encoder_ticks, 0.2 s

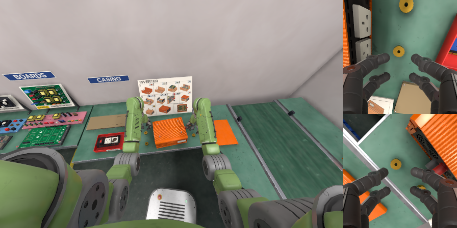R joints -11 12 31 65 127 138 71, 548 -107 891, -1 0 -100, 38 92 0, 36, tips 19 -26 147, 18 26 146, -18 26 146, -18 -25 146. L joints 8 5 30 75 124 143 52, 518 261 884, 0 0 -100, -44 90 0, 34, tips 18 26 146, 18 -24 146, -18 -24 146, -18 25 146. Torso joints 762. Base. Head 7 52. Camera 109 10 1603, 61 7 -79, 12 -99 0
1922,2181,2398,2793,3494,3623,2853,36,19,-26,147,18,26,146,-18,26,146,-18,-25,146,2142,2108,2392,2899,3457,3674,2635,34,18,26,146,18,-24,146,-18,-24,146,-18,25,146,762,0,0,2048,2126,2636

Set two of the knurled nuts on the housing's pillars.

1924,2175,2385,2795,3522,3583,2805,36,19,-26,147,18,26,146,-18,26,147,-18,-26,146,2144,2125,2342,2918,3486,3636,2781,35,18,26,147,18,-25,146,-18,-26,146,-18,26,146,762,0,0,2048,2125,2636
